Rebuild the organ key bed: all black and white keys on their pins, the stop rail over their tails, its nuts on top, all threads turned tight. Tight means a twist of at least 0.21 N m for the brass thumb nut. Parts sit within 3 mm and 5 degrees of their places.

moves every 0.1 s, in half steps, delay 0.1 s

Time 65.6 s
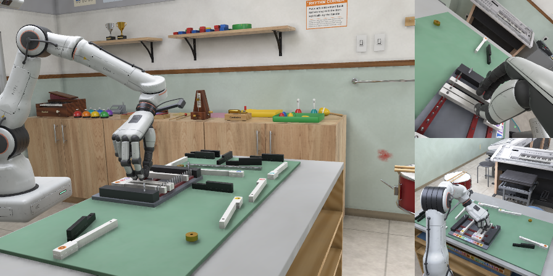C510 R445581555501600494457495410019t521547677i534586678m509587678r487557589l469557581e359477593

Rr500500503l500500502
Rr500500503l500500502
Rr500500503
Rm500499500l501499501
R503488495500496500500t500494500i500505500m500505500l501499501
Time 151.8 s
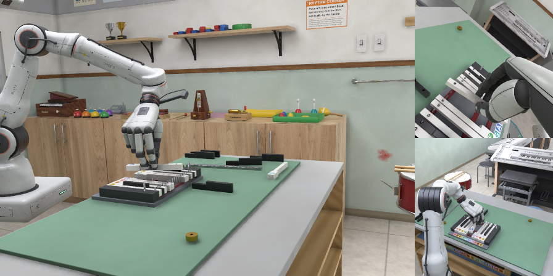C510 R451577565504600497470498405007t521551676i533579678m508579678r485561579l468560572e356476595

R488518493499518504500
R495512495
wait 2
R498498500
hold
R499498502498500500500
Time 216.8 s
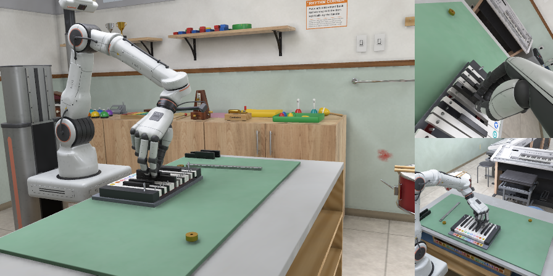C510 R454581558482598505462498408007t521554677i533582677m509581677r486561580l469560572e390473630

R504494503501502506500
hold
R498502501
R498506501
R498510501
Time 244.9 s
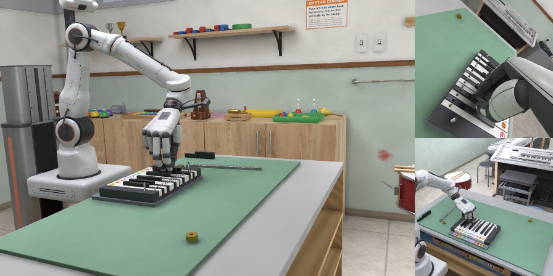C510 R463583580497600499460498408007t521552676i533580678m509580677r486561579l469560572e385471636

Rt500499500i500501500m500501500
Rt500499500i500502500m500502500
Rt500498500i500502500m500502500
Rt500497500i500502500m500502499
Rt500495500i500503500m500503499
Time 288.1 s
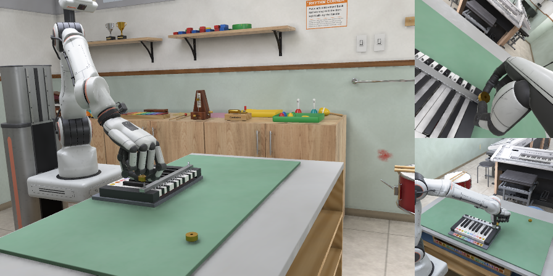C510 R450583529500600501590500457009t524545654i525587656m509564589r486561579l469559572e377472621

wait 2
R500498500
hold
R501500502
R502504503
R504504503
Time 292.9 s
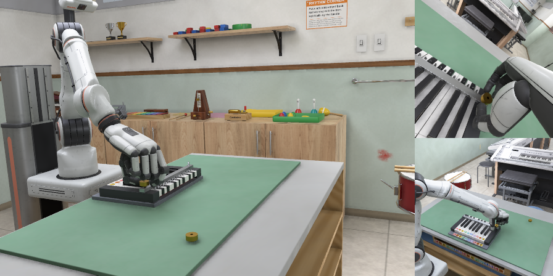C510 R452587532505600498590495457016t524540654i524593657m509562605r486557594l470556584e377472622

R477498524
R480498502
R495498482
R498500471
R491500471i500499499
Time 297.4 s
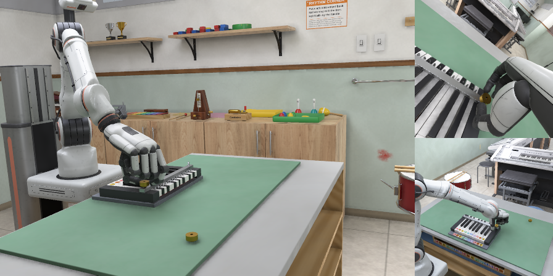C510 R451586530505600497590494457015t524541654i525593657m509562606r486557594l470556584e377472622

hold
hold
R507500517
R510500531
R493500533
R476498523
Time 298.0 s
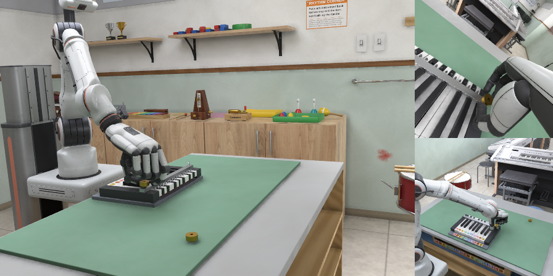C510 R452587533505600497590495457015t524541654i525593657m509562606r486557594l470556584e377471623

R482498501
R497500483
R499500473
R492498470i499500500
R483500473
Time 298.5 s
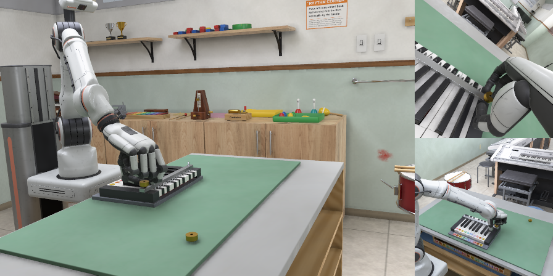C510 R450587533505600497590495457016t524541654i525594657m509562606r486557594l470556584e376471624

R478500478
R474500482
R480498484i500496498
R514498481i500495498
R548498480i500497499
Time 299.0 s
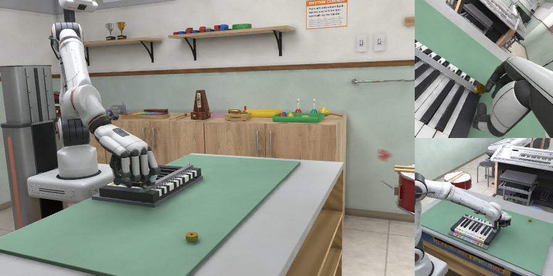C510 R445587527505600497590495457016t524540654i524594657m509562606r486557594l470556584e376472620

R540502498i500500501
R511500519
R500496530i500501500
R505498529
R515498526t502501500
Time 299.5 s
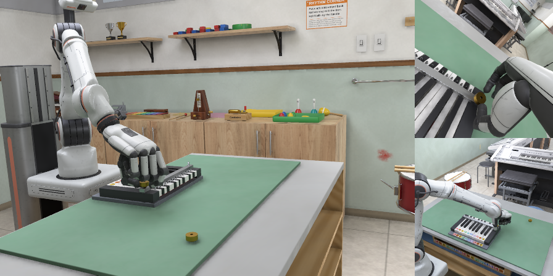C510 R451587527504600497590495457017t523539655i524593657m509562606r486557594l470556584e378472619

R520498523
R522498520t502502500
R516498516t502503499
R481500520t501503499
R450500521t499500500
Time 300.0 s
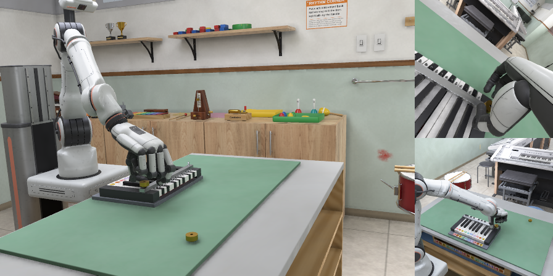C510 R456587533504600497590495457016t525540655i524593656m509562606r486557594l470556584e378472622

R459498504
R489498483
R496500472
R490500469
R484500475
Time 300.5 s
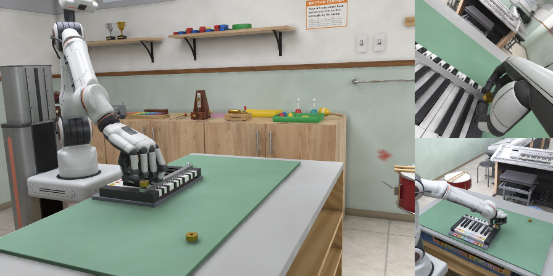C510 R450586532505600497590494457017t524540655i525595657m509562606r486557594l470556584e376471624

R478500478500500500500i500497500
R474500482i500496499
R480500484i500495499
R514498481i500495499
R548498480i500496499
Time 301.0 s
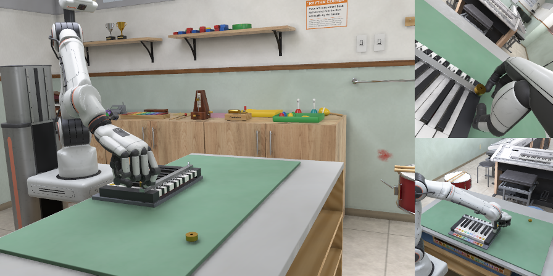C510 R445587527505600498590495457017t524540655i524594657m509562606r486557594l470556584e376472620

R540500498i500500499
R511500519i500501500
R500496530
R505498529
R514498524t502502499
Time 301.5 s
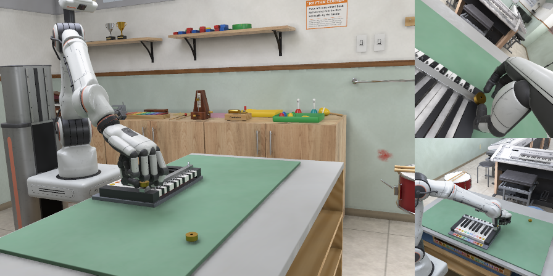C510 R451587527505600497590495457017t523539655i524592656m509562606r486557594l470556584e378472619

R519498522
R522498520t502503499
R520498516
R497498511t501503499
R472500504t499500500
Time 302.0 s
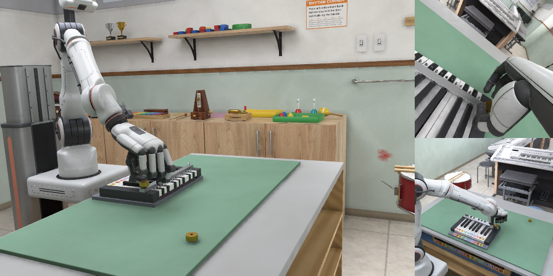C510 R456587533505600497590495457015t525541654i525592656m509562606r486557594l470556584e378472622

R467498486
R477500476
R489500481
hold
hold
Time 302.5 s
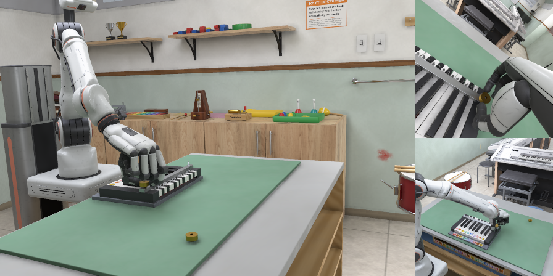C510 R451587530505600498590495457015t524541654i525592656m509562606r486557594l470556584e377472621

hold
R507498517
R510498531
R495498532500500500500
R478500522
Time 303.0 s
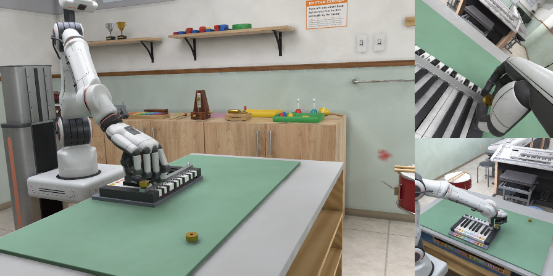C510 R452587534505600497590495457015t524541654i525592656m509562606r486557594l470556584e377471623

R482500501
R496500484
R499500473
R492498470
R483498473
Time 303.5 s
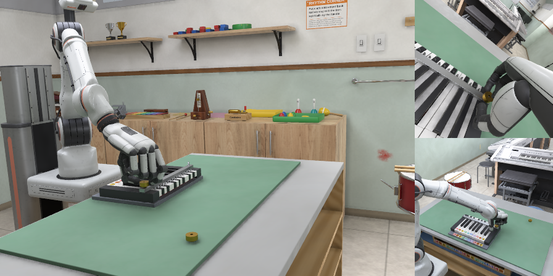C510 R450587532505600498590495457016t524541654i525594657m509562606r486557594l470556584e376471624

R477500476
R474500482
R480500484i500496498
R514498481i500495498
R548498480
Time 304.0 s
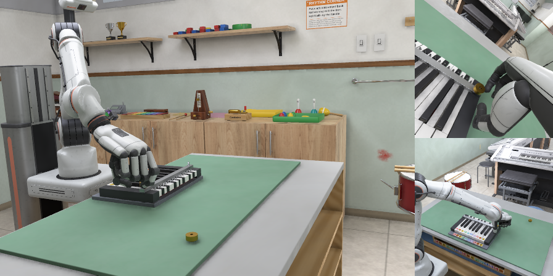C510 R445587526505600498590495457016t524540654i524593656m509562606r486557594l470556584e376472620

R540500498i500499500
R512500518i500501500
R500496530
R505498529
R513498527t502501500
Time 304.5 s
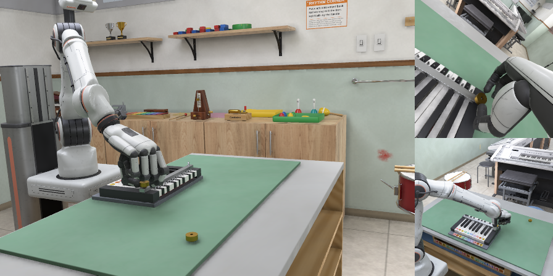C510 R451587528505600498590495457017t523539655i524593656m509562606r486557594l470556584e378472619

R519498522
R522498520t503503500
R517498518t502504499
R482498521
R451500523t499500500
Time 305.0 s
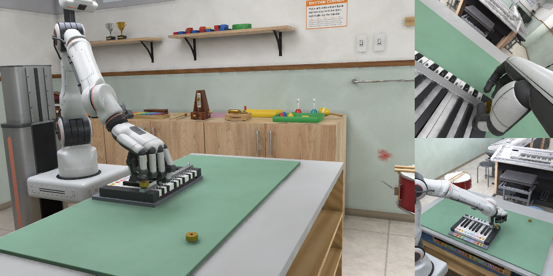C510 R455587533504600497590495457015t525541655i524593656m509562606r486557594l470556584e378472622

R459498504t499499500
R489498483
R498500471
R491500468i499500501
R483500473
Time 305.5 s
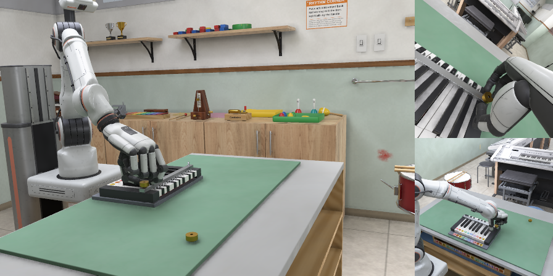C510 R450586532505600498590495457017t525540655i525595656m509562606r486557594l470556584e376471624

R477500479i500497500
R475500484i500496499
R480500484
R514500481i501495498
R548498480
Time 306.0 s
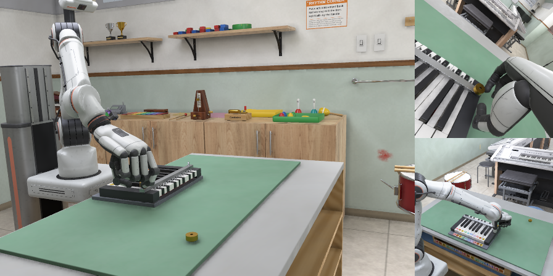C510 R445587526505600498590495457016t525540655i524593657m509562606r486557594l470556584e376472620

R540500498i500500499
R512498518i500501500
R500496530
R505498529
R513500527
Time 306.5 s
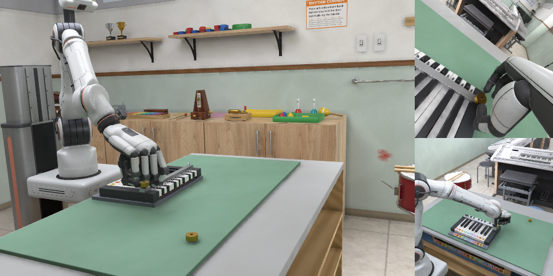C510 R451587528505600498590495457017t523539655i525592656m509562606r486557594l470556584e378472619

R517498523t502502500
R522498520t502503499
R520498516t502504499
R497498511
R472498504t500501500
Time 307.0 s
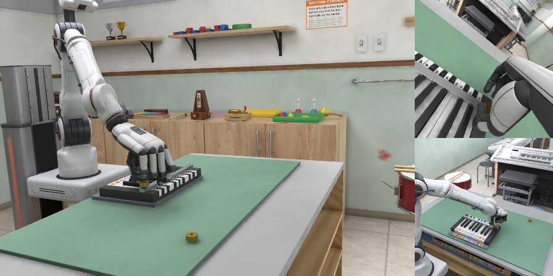C510 R456587533504600497590495457015t525541654i525593656m509562606r486557594l470556584e378472622

R468498488t499499500
R477500476
R489500481
hold
hold
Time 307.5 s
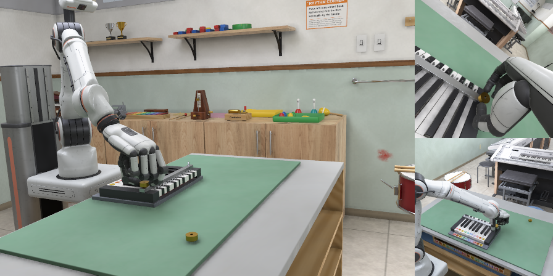C510 R451587530505600498590495457015t524541654i525593656m509562606r486557594l470556584e377472621

hold
R507500517
R512500530
R495500532
R477500524
R481498504
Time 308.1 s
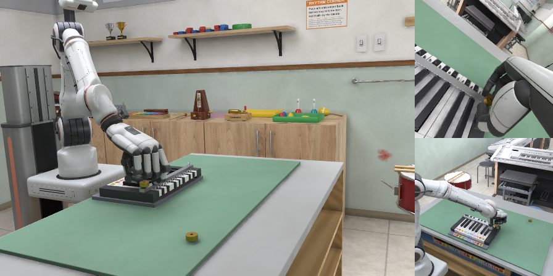C510 R451587534505600497590495457015t524541654i525593656m509562606r486557594l470556584e376471624

R496498481
R498500471
R491500468
R483500473i499498500
R478500478
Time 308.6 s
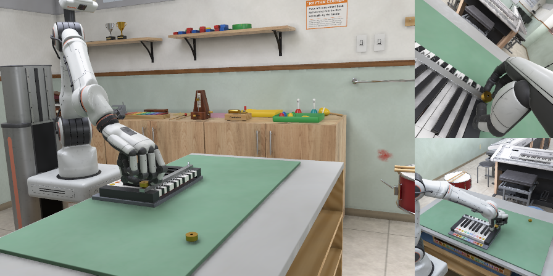C510 R449587531505600498590495457017t524540654i525595657m509562606r486557594l470556584e376471623

R475500484
R480500484i500495499
R516498480
R550498479i500496499
R542500497i500500499
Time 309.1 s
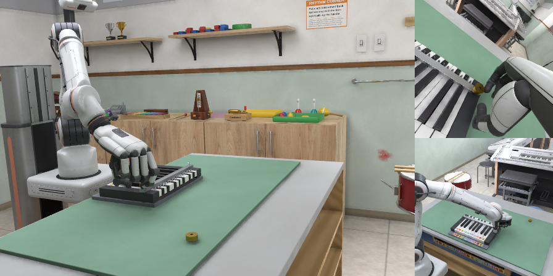C510 R446587525505600498590494457016t524540654i524592657m509562606r486557594l470556584e377472619

R512500518i500501500
R500496530
R505498529t502501500
R513500527
R520498523
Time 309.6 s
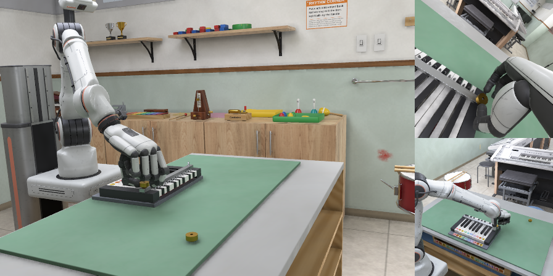C510 R452587528505600498590495457017t523539655i524593657m509562606r486557594l470556584e378472620

R525498520t503503500
R519498517
R482498521t501504499
R448498522t499500500
R457498505
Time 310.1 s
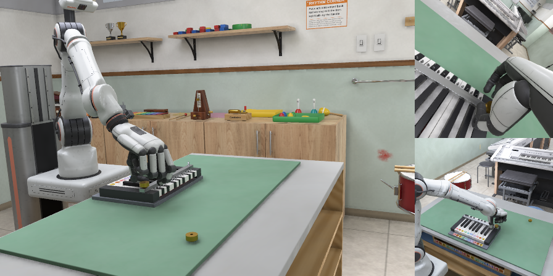C510 R454587534504600497590495457015t526541655i524593657m509562606r486557594l470556584e377471623

R487500484
R499502473
R490500469
R483500473
R478500478
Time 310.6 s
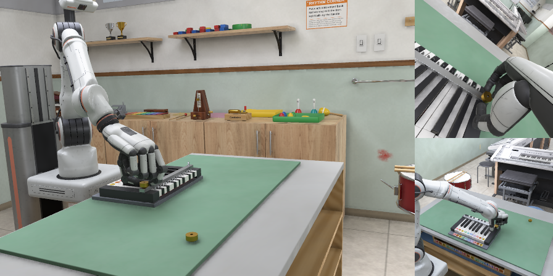C510 R449587531505600498590495457017t525541655i524595657m509562606r486557594l470556584e376471623

R475500484i500496499
R480500484i500495498
R514498481
R548498480i500496498
R541500495i499500500
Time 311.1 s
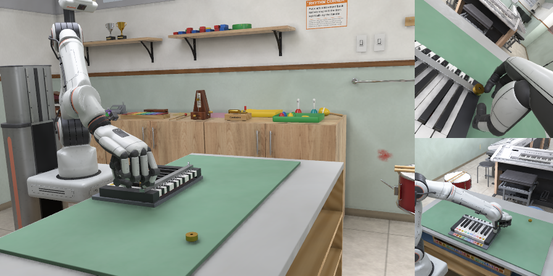C510 R447587525505600498590494457016t525540655i524592656m509562606r486557594l470556584e377472619

R511500517i500501501
R500496530
R506498531
R513500527t502502499
R520498523
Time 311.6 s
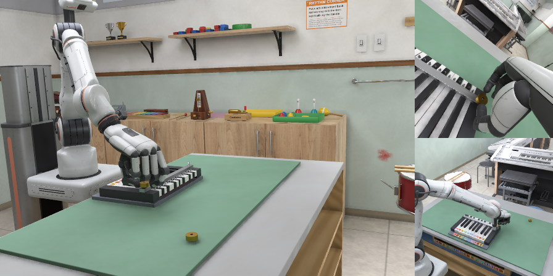C510 R452587528505600498590495457018t523538655i525593657m509562606r486557594l470556584e378472620

R523498521
R520498516t502504499
R496498509t501504499
R472498504t500501500
R468498488t499499500
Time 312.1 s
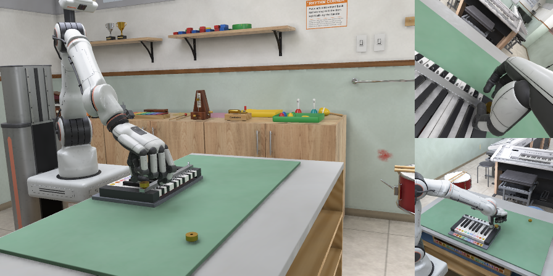C510 R456587533504600497590495457015t525541654i525593657m509562606r486557594l470556584e378472622

R478500478
R489500481
hold
hold
hold
